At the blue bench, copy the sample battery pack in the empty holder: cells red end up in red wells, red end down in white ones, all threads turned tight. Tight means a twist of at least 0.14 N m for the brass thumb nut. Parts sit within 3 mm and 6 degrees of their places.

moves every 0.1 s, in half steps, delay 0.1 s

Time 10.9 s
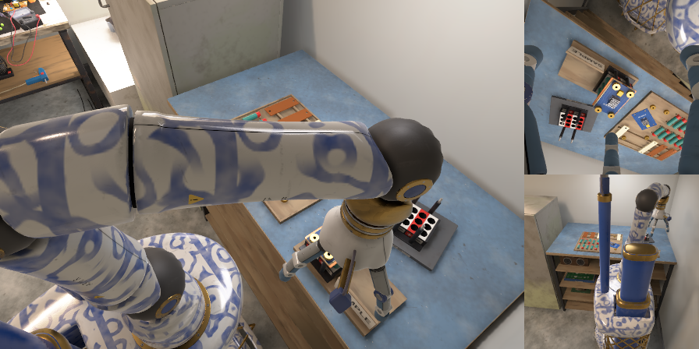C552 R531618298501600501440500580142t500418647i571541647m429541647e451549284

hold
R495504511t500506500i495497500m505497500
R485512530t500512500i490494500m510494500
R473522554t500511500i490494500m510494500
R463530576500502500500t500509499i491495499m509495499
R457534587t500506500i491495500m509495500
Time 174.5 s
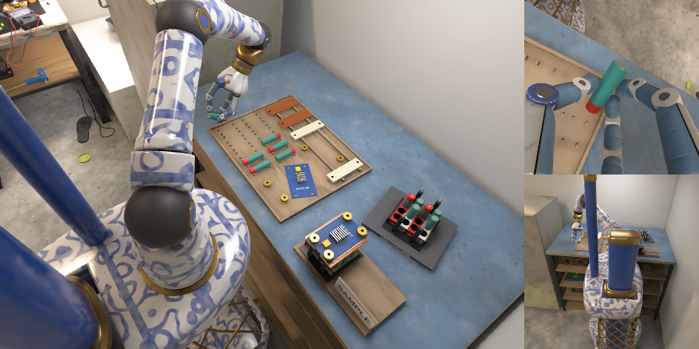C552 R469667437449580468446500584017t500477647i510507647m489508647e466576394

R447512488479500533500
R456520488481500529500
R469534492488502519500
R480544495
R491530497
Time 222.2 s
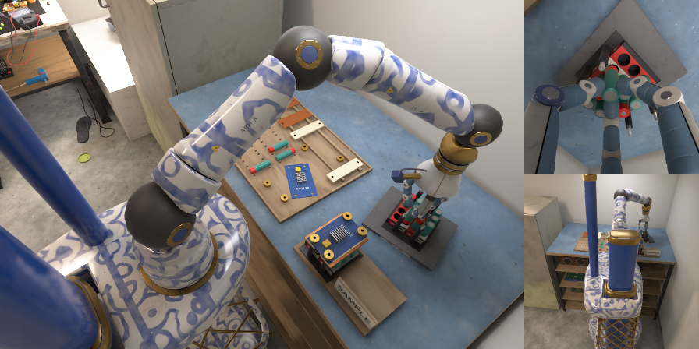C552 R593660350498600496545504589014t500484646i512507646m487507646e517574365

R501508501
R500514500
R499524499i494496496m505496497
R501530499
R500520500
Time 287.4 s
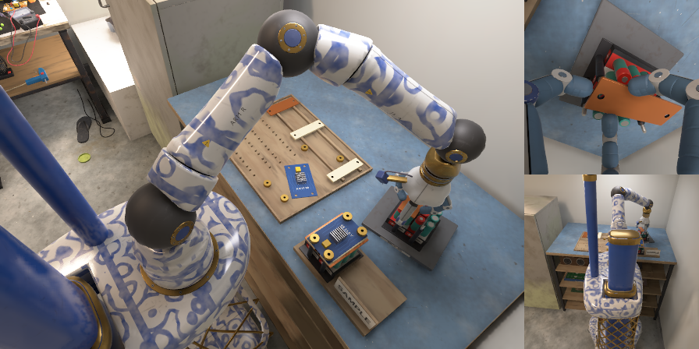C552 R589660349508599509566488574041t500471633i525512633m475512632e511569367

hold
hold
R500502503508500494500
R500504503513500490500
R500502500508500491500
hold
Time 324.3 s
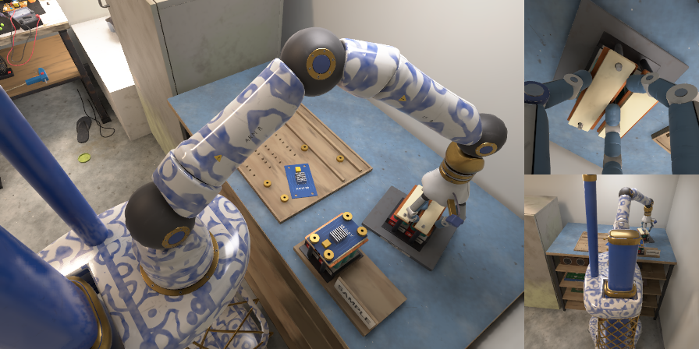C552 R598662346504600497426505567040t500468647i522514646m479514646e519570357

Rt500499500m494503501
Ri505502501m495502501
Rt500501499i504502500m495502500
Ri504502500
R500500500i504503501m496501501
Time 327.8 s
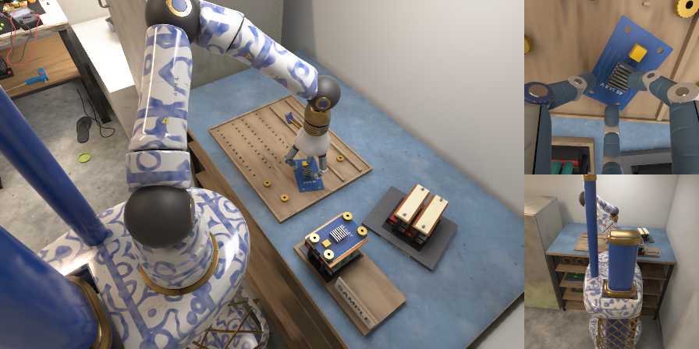C552 R536673392500600500599500514039t500473647i524514647m476514646e463571392

R516498512
hold
hold
hold
R499516499
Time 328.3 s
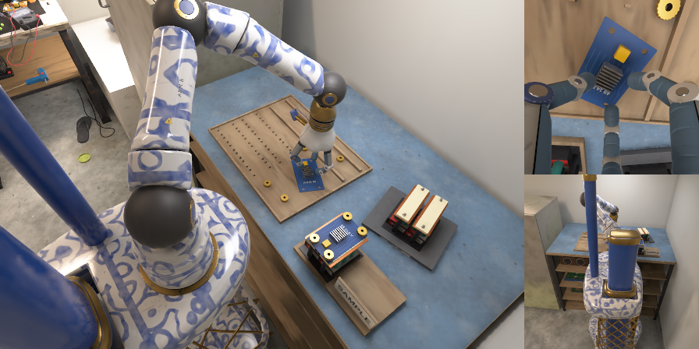C552 R538673394500600500599500515039t500473647i524514647m476514646e465573392

R499532499
R500534500
R500528500e503520511
R499516499e499514507
R499506501
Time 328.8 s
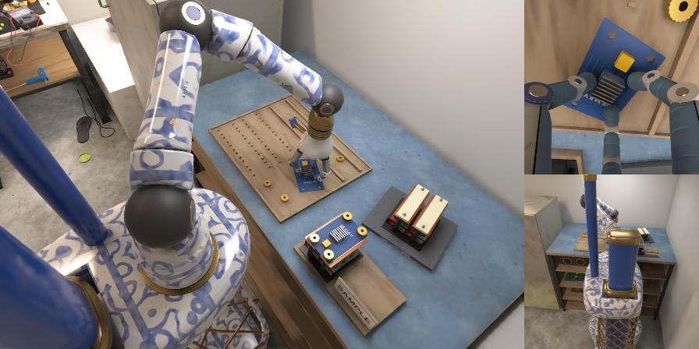C552 R538680394500600500599500515039t500473647i524514647m476514646e467577394

hold
R500500500t500503500i498499500m502499500
Rt500505500i496498500m504498500
Rt500505500i496497500
Rt500505500i496497500m504498500
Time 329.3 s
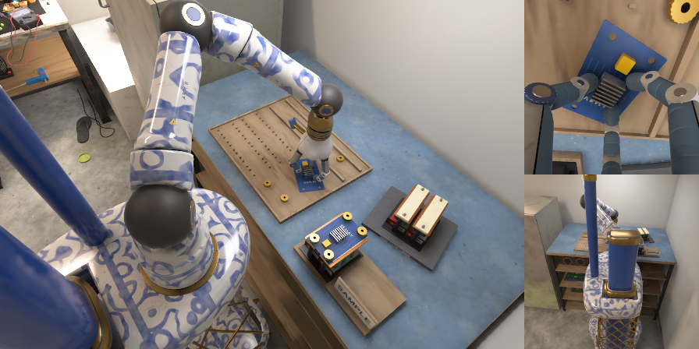C552 R538680394500600500599500515035t500475647i522513647m478513646e467577395

Rt500501500i499500500m500499500
Rt500505498i494497498m506496498
Rt500509496i489494495m511493495
Rt500512495i486492493m515491493
R500496500m514492493
R500486500
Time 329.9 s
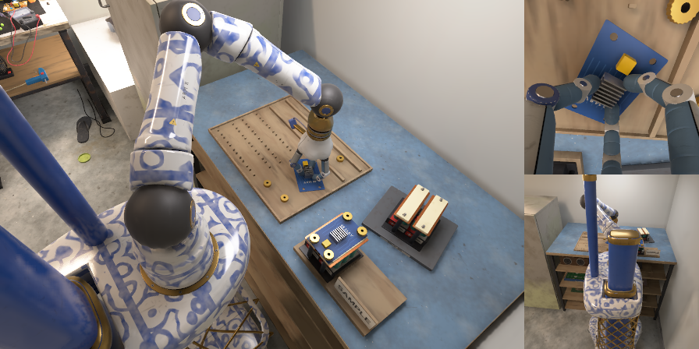C552 R538680394500600500599500515030t500478647i520511646m480512646e467577395

R500474500
R500468500
R501468499
R501482499
R500494500
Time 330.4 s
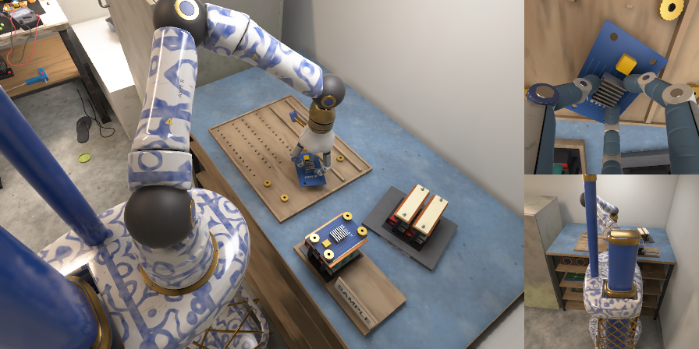C552 R538674394500600501599500515030t500478647i520511646m480512646e465573393

hold
hold
R500466500
R500430500e481472482
R500408497e477466478
R507402496499494501500
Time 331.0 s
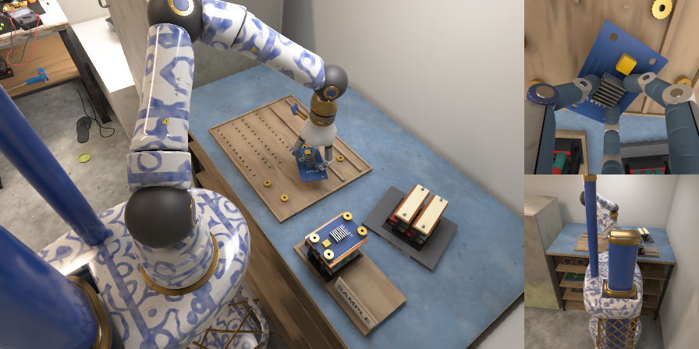C552 R538666394500600501599500515030t500478647i520511646m480512646e463570390

R529422481499468501500
R556452462499440501500
R577476449499418501500e575480472
R587492442500406500500e583488472
R590500439500402500500e587492468
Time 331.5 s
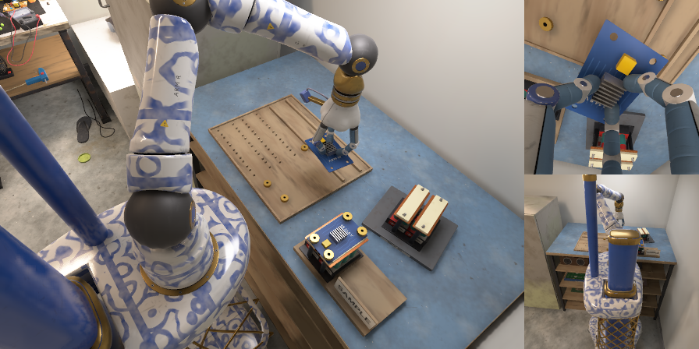C552 R549649387499600499585501553030t500478647i520511646m480512646e471561382

R590500439500402500500e586496463
R591498441500402500500e584502462
R591498441501402499500e581506459
R591500438500402497500e580510455
R590500439500400497500e577516452
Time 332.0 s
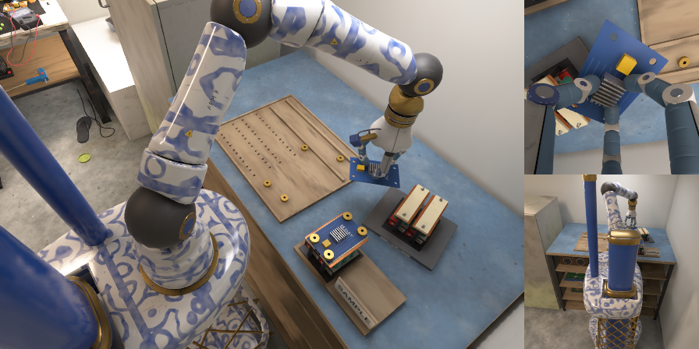C552 R573649370500600498509502600030t500478647i520511646m480512646e496561372

R591498441499400499500e577520449
R587502442499406499500e574526449
R564516457501430499500e556526462
R539528474501456499500
R518530490501478499500
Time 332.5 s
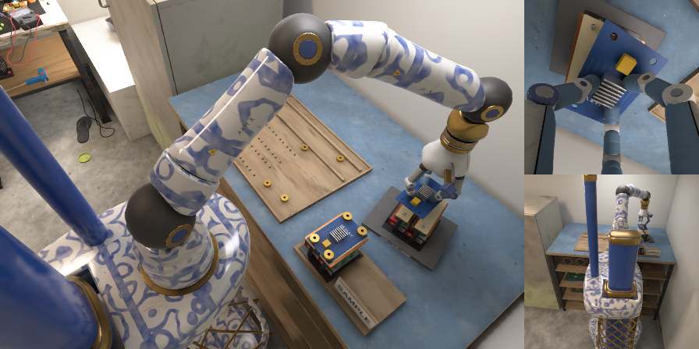C552 R595649355501600497435503576030t500478647i520511646m480512646e516567360

R506526497
R499514499
R497504500
hold
hold
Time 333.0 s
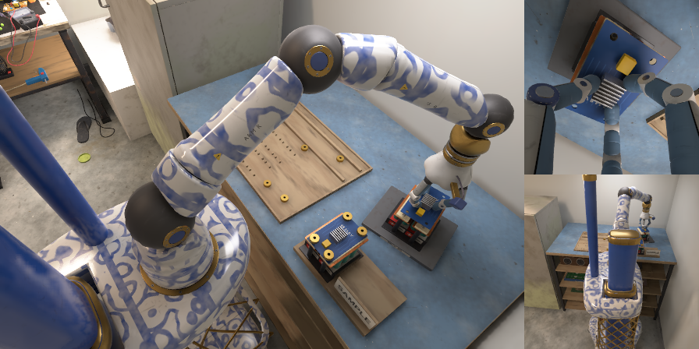C552 R598656353502600498424502565030t500478647i520511646m480512646e519570358

R500502500499500499500
R500504500497500497500
R499508501
R499508501
R500510500
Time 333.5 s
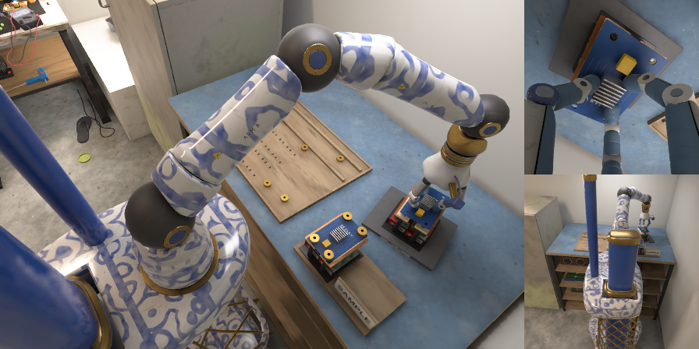C552 R598656353503600497425504565030t500478647i520511646m480512646e518570359

R500510500
R500508500
R500506500
hold
hold
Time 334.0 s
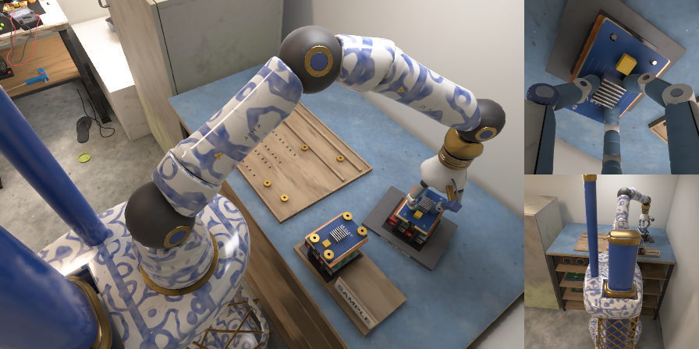C552 R598659353503600497425504565030t500478647i520511646m480512646e519571359

hold
R500500500t500506498i493497497m507496497
Rt500499500i499500500m501500500
Ri501500500m499500500
Rt500499500i501500500m499501500
Rt500498500i502501500m498501500
Rt500497500i502501500m498501500
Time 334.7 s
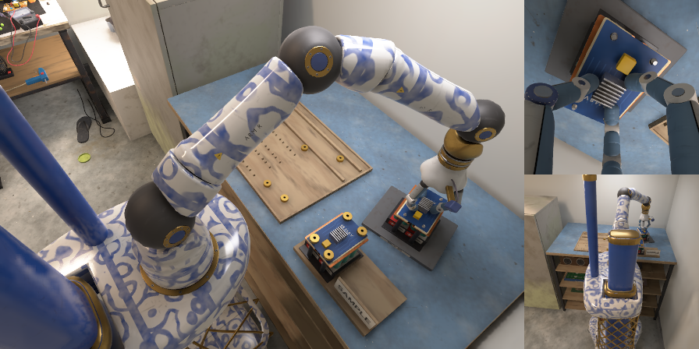C552 R598659353503600497425504565034t500476647i521512647m478513647e519571359

Ri502501500m497501500
Rm498501500
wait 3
R500498500
R500484500t500502500i499499500m501499500
R500462500t500506498i494497498m505497498
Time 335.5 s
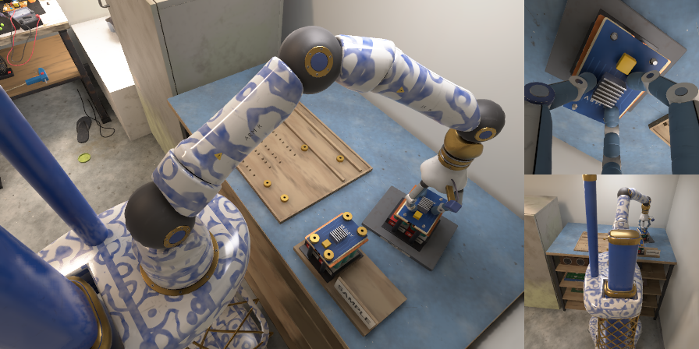C552 R598659353503600497425504565039t500473647i524513647m476514647e519571359

R486458517500518500500t500509497i489494496m510494496
R464476551503550500500t500501500i499500500m501500500e464488534
R446494576503574500500t500497501m498501502e453494554
R442500583500584500500
R442500583501584501500
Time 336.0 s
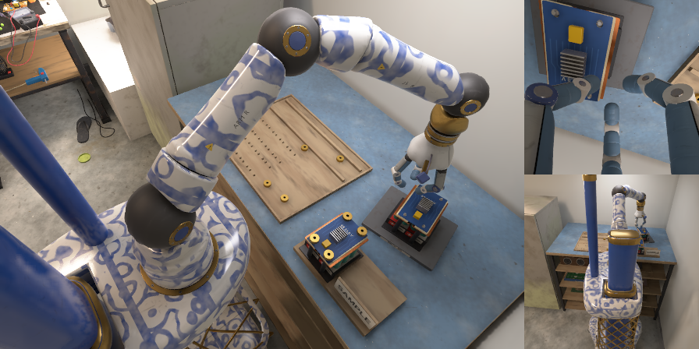C552 R591653363503600498450503586029t500478646i519511646m480512646e511567365

R442500583501584501500
R440500584501584501500e448510550
R440500584501584501500e447514549
R442500583501584501500e448514545
R442500580501584501500e450516540
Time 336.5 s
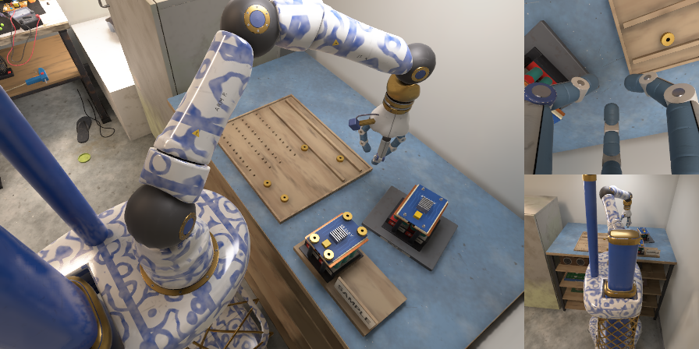C552 R575652386501600498527501596033t500476646i521512646m478512647e496568379

R446512576501582501500e452520537
R451528567501576501500e461526535
R465550550501556501500e475532531
R481568529e490534524
R492574511501506499500e502532518
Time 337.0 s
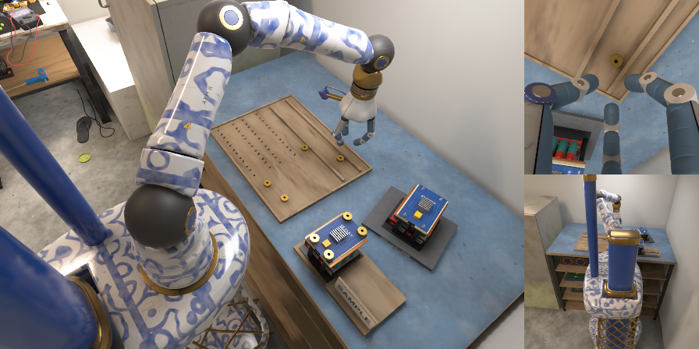C552 R562661406500600500583500555033t500476646i521512646m478512647e485575389

R497572503e506530514
R499552501
R500524500
hold
hold
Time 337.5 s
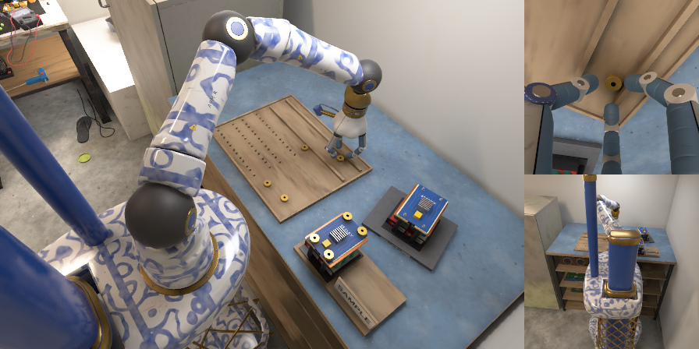C552 R561674407500600500584500554033t500476646i521512646m478512647e486582393

hold
R501516496m501500500
R503530494
R503532497
R501528499
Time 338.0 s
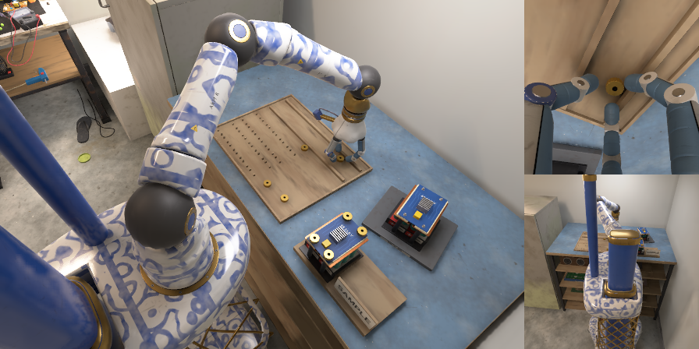C552 R561677407500600500584500554033t500476646i521512646m479512647e486583393

R500516500
hold
hold
Rt500504500i496498500m504497500
hold
Rt500504500i496498500m504497500
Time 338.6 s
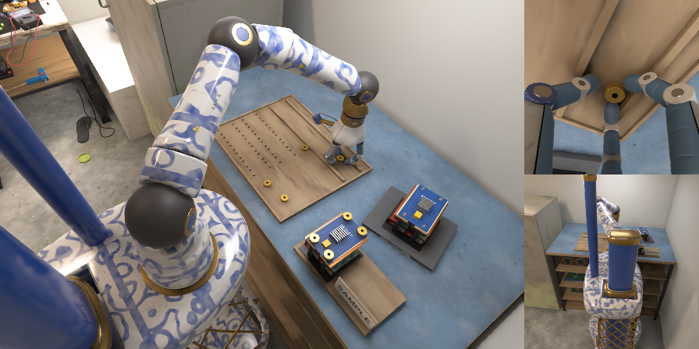C552 R561681406501600500584499554029t500478646i519511646m481511647e487585393

Rt500504500i496497500m504498500
Rt500504500i496497500m504498500
Rt500504500i500499500m505498500
Rt500504500i501501500m501500500
Rt500501500i498500499m502499499
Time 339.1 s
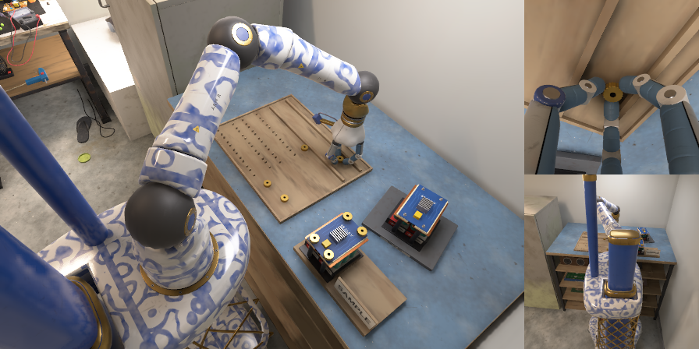C552 R561681406501600500584499554019t500483646i516509647m485509647e487585393

Rt500502498i493497497m506497497
Rt500504497i491495496m509495495
R500494500t500504498i494496497m507496496
R500482500i494497498m507496497
R500472500
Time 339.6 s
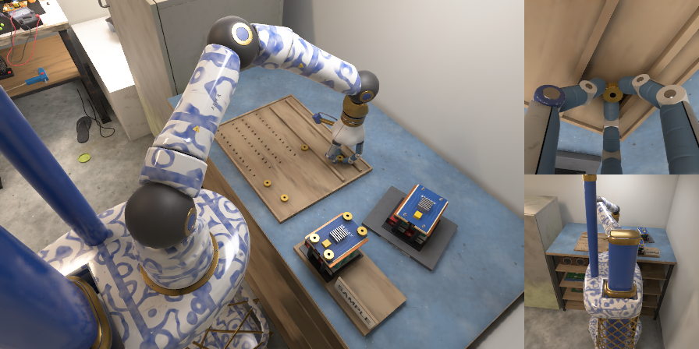C552 R561680407500600500584499554017t500484646i515508646m486508646e487584393

R499468499
R499476499e494494500
Ri493498497
Rm507496497
Rt500505498i493497497
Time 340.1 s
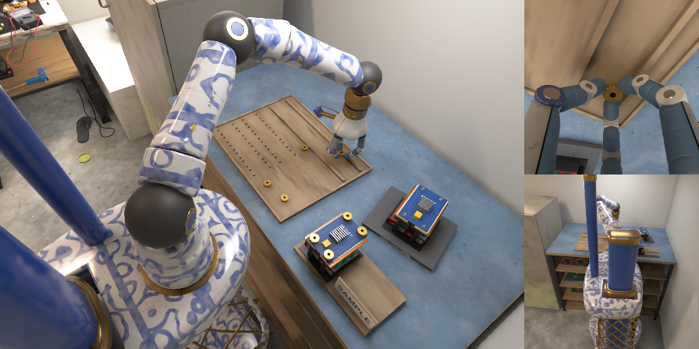C552 R561675406501600500584499554017t500484646i515508647m485508647e486582393

Rm508495496
R500480500
R501448499m509495496
R501418499i493496497
R503402497e491462480
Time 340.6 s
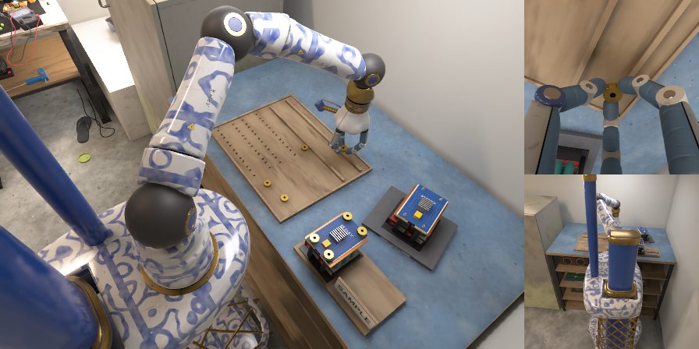C552 R561667406501600500584499554017t500485646i515508646m485507647e485579392

R511412489499480501500t500505498i492496497e502466477
R527440476500448503500i492496496e522474474
R542470463501422501500
R547490454500408500500
R550498451500402500500
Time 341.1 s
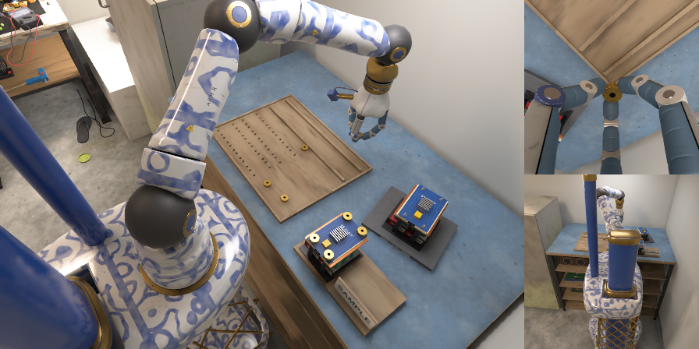C552 R568651400500600500553500585017t500484646i515508646m485507647e488570385

R552498450501400501500e550494465
R552498450503400500500e549498467
R550500451501400499500
R552500450501400499500
R553498451501400499500
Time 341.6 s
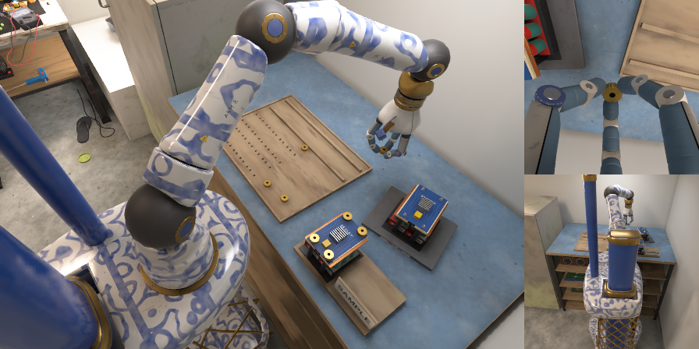C552 R582651386500600500462500593017t500484646i515507646m485507647e502568375

R552498450501400499500e545506463
R550500451501400499500
R545500457501414499500
R535498467501434499500
R525500477501450499500
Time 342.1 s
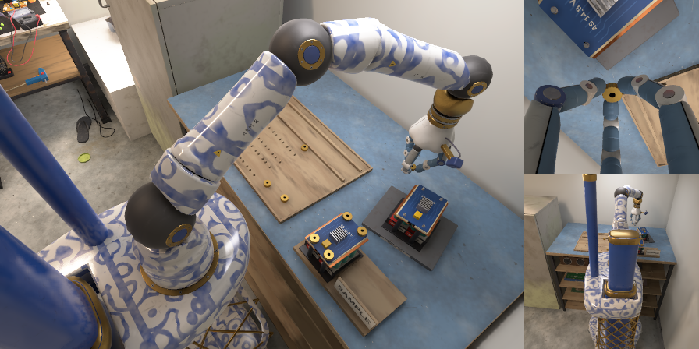C552 R595651373499600500405499531017t500484646i515507646m485507647e515570363

R521500478500454500500
R521504476500456500500i493497497m509494495e530496446
R522510477500456500500e541490406
R525512477501456499500e548500390
R520506486503466497500e534504416
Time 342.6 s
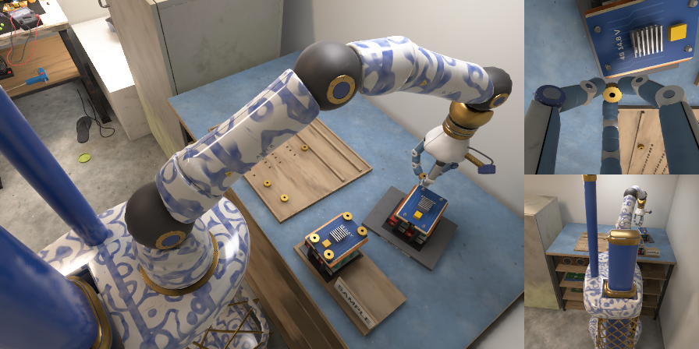C552 R601653367499600499401499488017t500484646i514508646m485507647e524571350

R510500498e515504462
hold
R499500501
hold
hold
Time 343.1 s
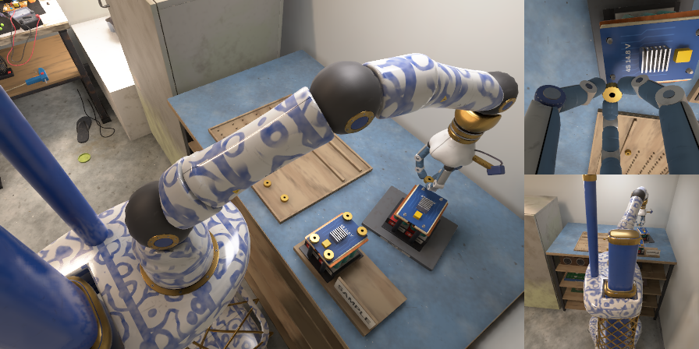C552 R603653366500600500403500477017t500484646i514508646m485507647e528571339

Rt499506497m509496496
R499500501
hold
hold
R499502499
R499516499
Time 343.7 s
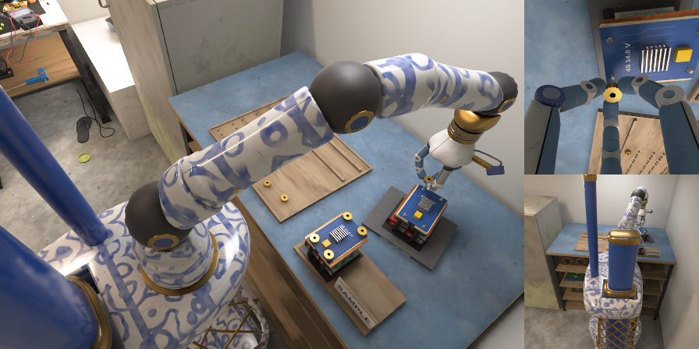C552 R603653366500600501403500477016t500485646i515508646m485507647e528571339

R500526497
R501524499
R501516499
R500508500
R500504500
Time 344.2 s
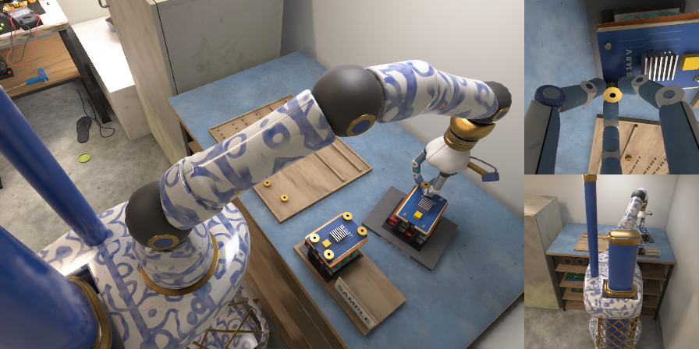C552 R603658365500600501403500477016t500485646i515508646m485507647e529573339

hold
hold
R500500500500546500500t499507497i491495496m511493494
R499500499499594499500i490495495m512493493
R499500499499612499500t499508497m512492493
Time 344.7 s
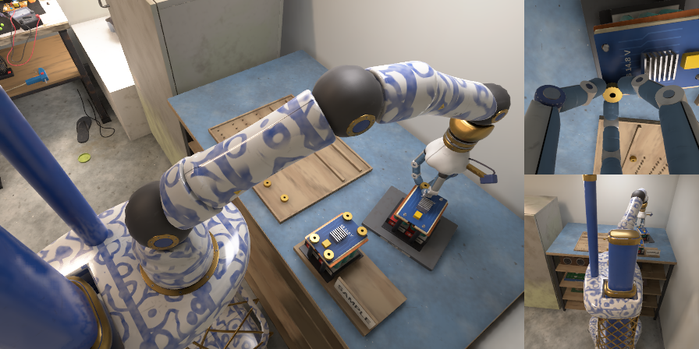C552 R603659365500600501400500491016t500485646i515507646m486508647e529573339

R501502499499612501500t499508497
R501502499499612501500t499508496i490497495m510493494
R499502499500612500500
R499500499500614500500
R499500499499614501500
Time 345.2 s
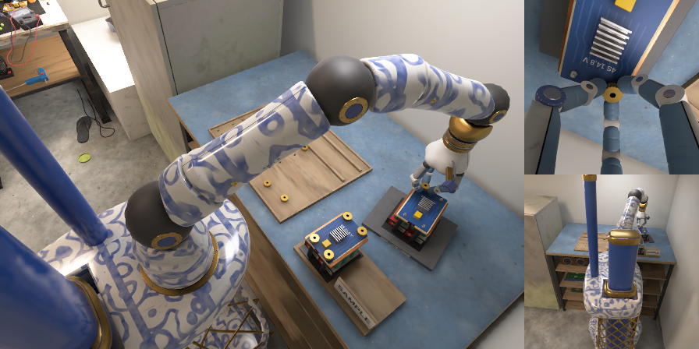C552 R603659365500600500443500582016t500485646i515507646m486508646e527573345

R499502499499612501500
R499502499500612500500
R499500499499612499500e493504527
R500500500497612500500
R500502500499612501500
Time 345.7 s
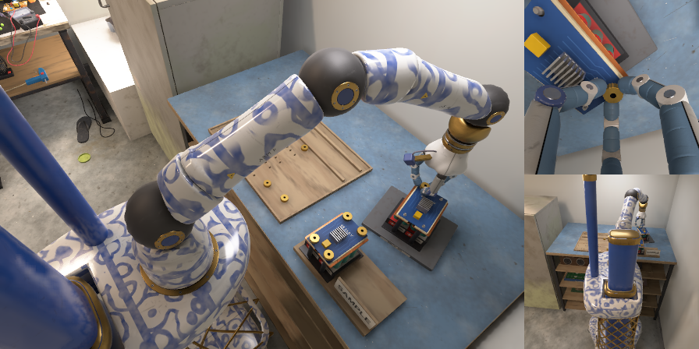C552 R602659365500600500545500589016t500486645i515508646m486508646e525573350

R499502499500612500500t499507497i490497496m511491494
R499502499500612500500
R499502499499612501500
R500502500499612501500
R500502500497612500500e495512526
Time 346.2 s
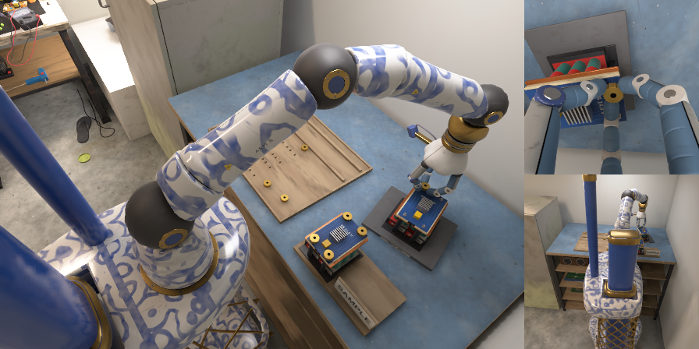C552 R602659365500600501599500515016t500485645i515508646m486508646e524575356

R499502499497614500500
R499502499500612500500
R500502497500612500500t499507497m510492495
R500502497499612501500
R501502499497612500500
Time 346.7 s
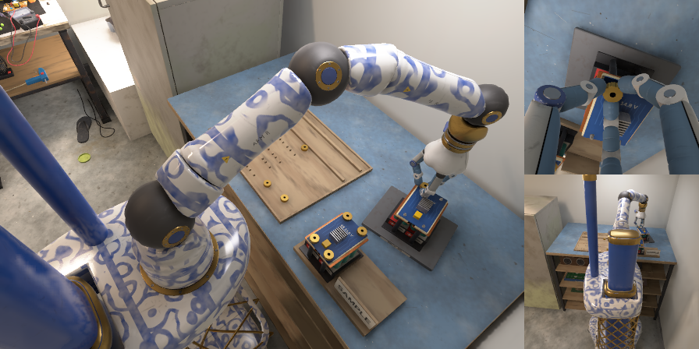C552 R602659365500600501561501421016t500485646i516507646m486507646e523578361

R501502499497612500500e496518521
R499502499499614501500
R500504497500614500500t499506497i492499497m508494495
R500504497499614499500t500502499i497500499m503498498
R500502497499598501500t500499500i501500500m500501500
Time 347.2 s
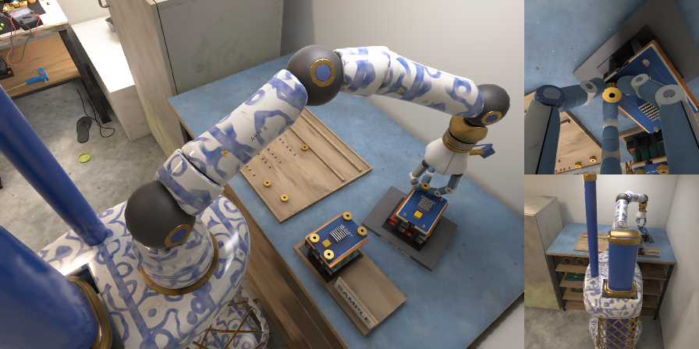C552 R603659365500600501451501413016t500484646i515507646m485507646e522582365

R500502497499518501500t500499500i502501500m499501500
R500504497500434500500t500498500m499501500e501498496
R499502499500398500500t500498500i502502500m498501500
R499500499500390500500t500498500i502501500m498501500
R500498500503390500500i502501500m498502500
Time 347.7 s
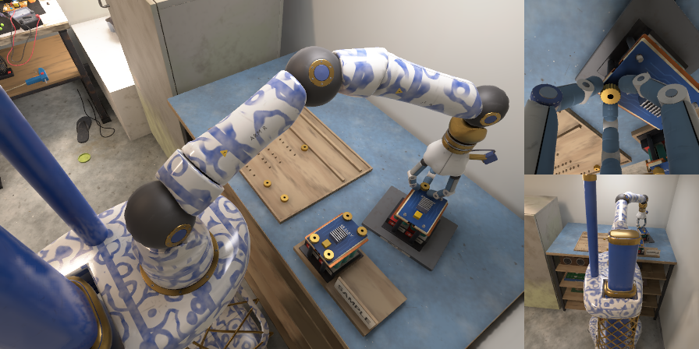C552 R603660365500600500446500416021t500481646i516508646m483508647e522582366

R500498500503390500500m499501500
R500498500501390499500i501501500m499501500
R499500501500390500500
R500500500500390500500t500499500i500501500m500501500e503494489
R501498499501390499500
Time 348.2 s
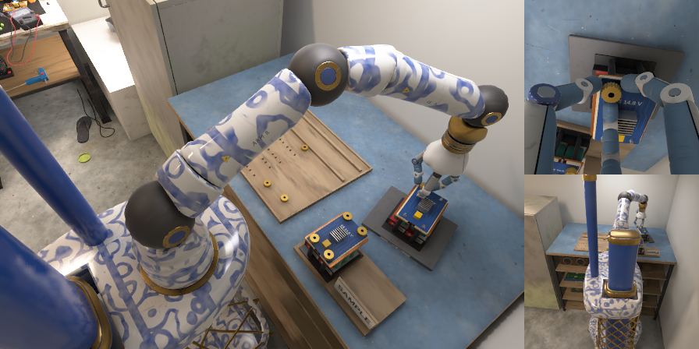C552 R602660365500600500554500416026t500480646i519509646m480507646e523578361

R503502497501390501500m500505501
R501500499501392501500m499503500
R500498500501392499500i500501500
R499498501501390499500
R500500500501390501500
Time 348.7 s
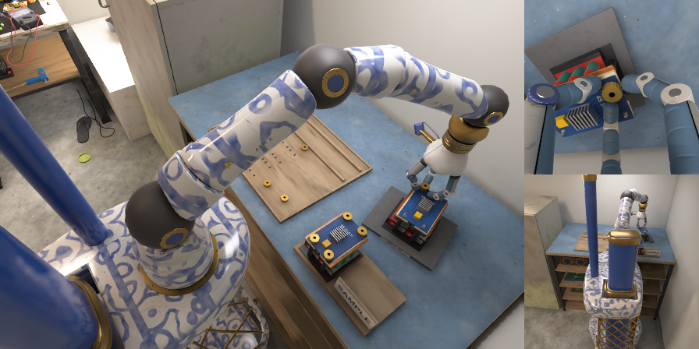C552 R603659365500600500600500503027t500479646i518510646m481510646e524575356

R500500500501390501500
R500498500500392500500e504496487
R500498500500392500500
R499500501500390500500
R500500500503390500500
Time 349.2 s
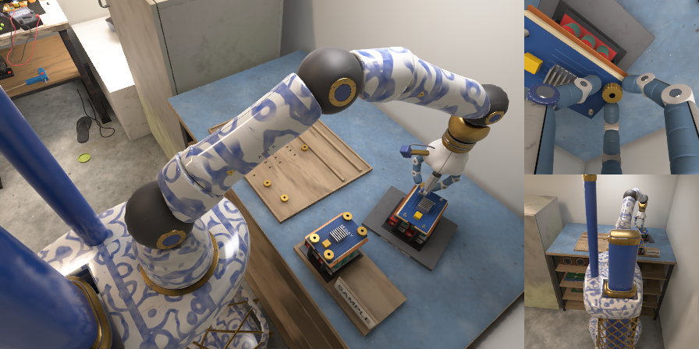C552 R603659365500600500557500582027t500479646i518511646m481511646e526574351

R500500500503390500500
R500498500500390500500
R500498500500392500500
R500500500501392499500
R500500500501392499500
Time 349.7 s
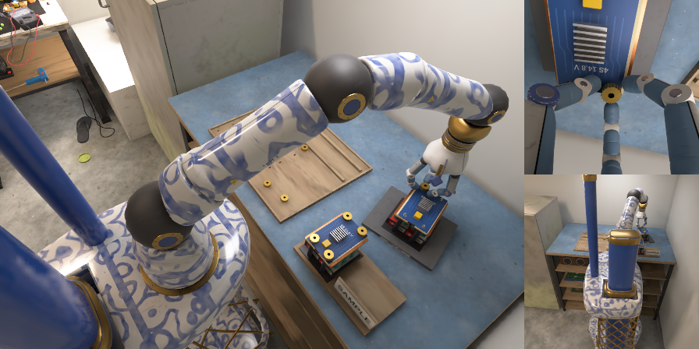C552 R603659365500600500448500586027t500479646i518511646m481511646e527573345

R500498500500390500500t500503500i499499500m502499500e504500487
R500500500500390500500t500505500i497498500m504498500
R500500500500398500500
R499500499500436500500t500505500i497498500m504498500
Rt500499500i496498500m504498500
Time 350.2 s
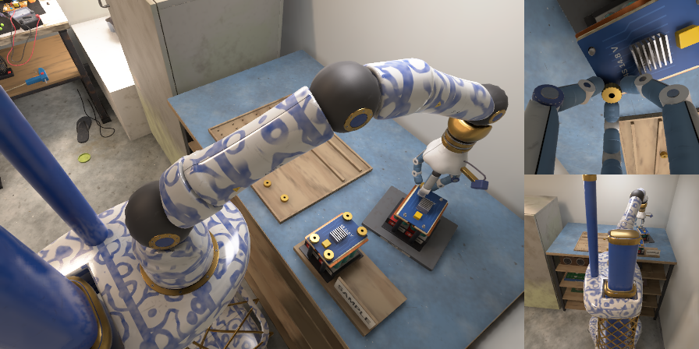C552 R603660365500600500400500502021t500482647i516509646m484510646e529573340

R500500500m499500500
Rt500502499i501500500m501500500
R500500500500508500500t500506498i496498498m505497498
R500500500500546500500t500509497i493496496m509495496
R499500499500586500500i492496496
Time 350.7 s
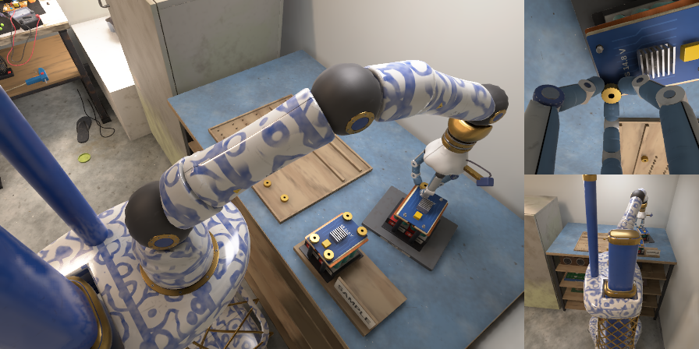C552 R603660365500600500400500494019t500483647i515508646m485509647e529573340

R499500499500606500500
R499500499500610500500t500508497i491497496m508494496
R499500501500610500500t500508496i490496495m510493494
R499500501499608501500t500509496i489496495m510492494
R499500501499610501500
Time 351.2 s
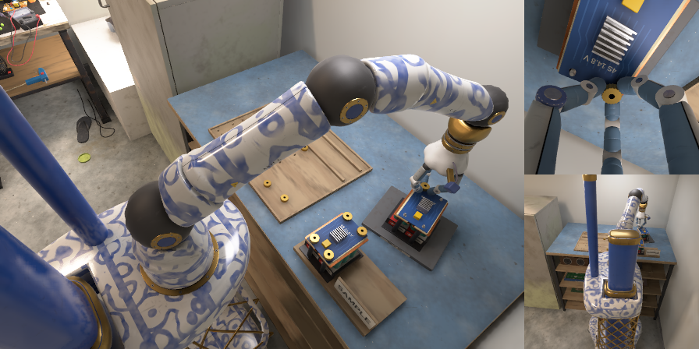C552 R603660365500600501436500577016t500484647i514507646m486509646e527572344

R500498500499610501500
R500498500500608500500i489497495e492504526
R500500500499608499500
R500500500497610500500
R500500500499610501500
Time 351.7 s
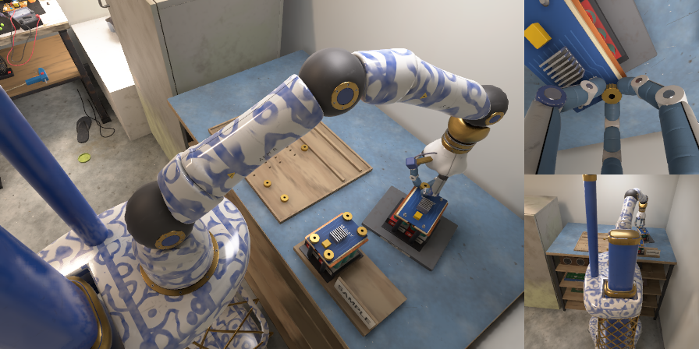C552 R602660365500600500534500594016t500485646i514507646m486509646e525573350

R500500500500610500500
R500500500500610500500
R501500499500610500500
R501500499499610501500
R500500497497608500500
